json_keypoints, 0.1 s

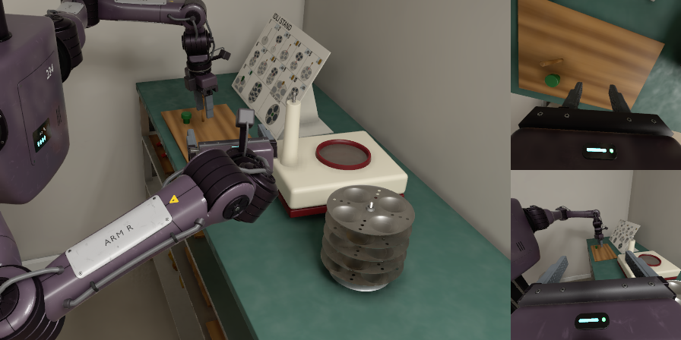R 472 -48 367, -26 96 -9, 96 27 2, 110. L 331 595 97, 9 5 -99, 60 -80 2, 50. Base. Camera 574 -922 837, -5 85 -52, 100 8 4
{"right": {"points": [503.1, -163.7, 378.1, 409.0, -65.6, 365.9, 534.3, -31.2, 369.0]}, "left": {"points": [319.6, 588.8, 216.2, 351.8, 567.0, 97.4, 309.7, 622.9, 96.4]}, "base": [0.0, 0.0, 0.000]}

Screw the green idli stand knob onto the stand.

{"right": {"points": [503.2, -163.9, 378.2, 409.1, -65.8, 366.1, 534.4, -31.3, 369.3]}, "left": {"points": [293.7, 628.5, 210.8, 322.2, 605.8, 91.2, 277.0, 659.2, 90.8]}, "base": [0.0, -0.1, 0.000]}
